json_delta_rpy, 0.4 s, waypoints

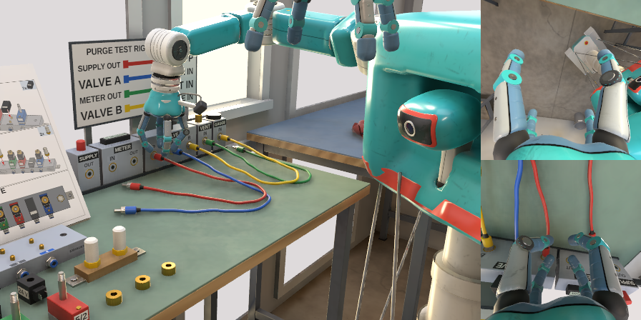R 451 -448 80, 5 -7 -100, 100 1 5, 36, tips 0 -24 123, 24 0 123, 0 26 123, -24 0 123. L 392 148 356, 0 0 -100, 0 -100 0, 126, tips 0 73 123, 73 0 123, 0 -73 123, -73 0 123. Base. Camera 624 591 392, -31 -90 -31, -95 31 3

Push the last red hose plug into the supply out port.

{"right": {"position": {"x": 48.3, "y": 46.8, "z": -27.6}, "rotation": {"roll": 3.4, "pitch": 2.0, "yaw": 11.3}, "grip": 0.27, "thumb": {"thumb_x": 0.0, "thumb_y": -0.1, "thumb_z": 0.0}, "index": {"index_x": 0.1, "index_y": 0.0, "index_z": 0.0}, "middle": {"middle_x": 0.0, "middle_y": -2.2, "middle_z": -0.4}, "ring": {"ring_x": -0.1, "ring_y": 0.0, "ring_z": 0.0}}, "left": {"position": {"x": -0.4, "y": 0.2, "z": 0.3}}, "base": {"forward": -0.1, "left": 0.0, "turn_left": 0.0}}
